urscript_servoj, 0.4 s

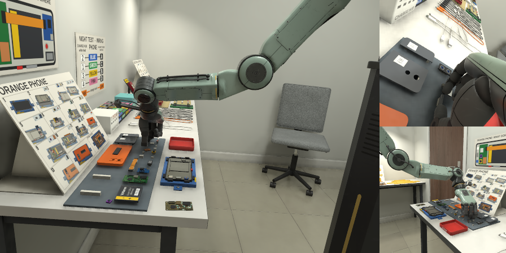R joints -53 29 53 -37 -83 94, 529 393 14, 0 0 -100, 80 -60 0, 13, tips 22 34 129, 24 79 131, 8 53 89, -14 49 80. Torso joints 700. Base. Camera -387 771 376, 82 -50 -27, -50 -86 8
servoj([-0.9241, 0.5127, 0.9168, -0.6471, -1.4552, 1.6483])
rq_move(227)
set_thumb([0.022, 0.034, 0.129])
set_index([0.024, 0.079, 0.131])
set_middle([0.008, 0.053, 0.089])
set_ring([-0.014, 0.049, 0.080])
set_torso([0.700])
set_base([0.000, 0.000, 0.0000])

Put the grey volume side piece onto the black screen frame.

servoj([-0.9247, 0.5111, 0.9155, -0.6472, -1.4514, 1.6514])
rq_move(243)
set_thumb([0.022, 0.039, 0.129])
set_index([0.024, 0.073, 0.131])
set_middle([0.007, 0.053, 0.089])
set_base([0.000, 0.000, 0.0003])
